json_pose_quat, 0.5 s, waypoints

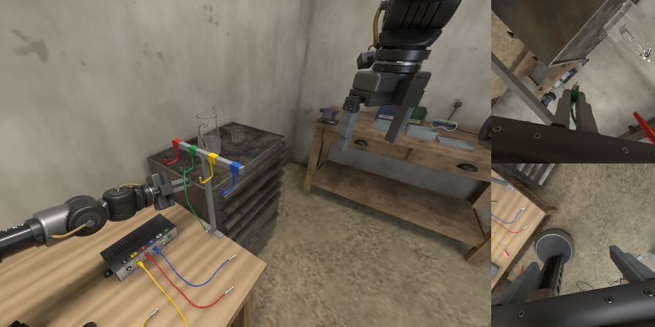R 391 -353 481, 0 0 -100, 0 -100 0, 110. L 706 16 227, 52 -82 -23, 55 12 83, 10. Base. Camera 136 -26 636, 81 -25 -53, -29 -96 0
{"right": {"position": [0.391, -0.353, 0.481], "rotation": [0.001, -1.000, 0.000, -0.001], "gripper": 0.110}, "left": {"position": [0.706, 0.016, 0.227], "rotation": [0.621, 0.664, 0.415, 0.002], "gripper": 0.010}, "base": [0.000, 0.000, 0.000]}

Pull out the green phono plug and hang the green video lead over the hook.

{"left": {"position": [0.706, 0.012, 0.165], "rotation": [0.622, 0.588, 0.511, -0.083], "gripper": 0.000}}
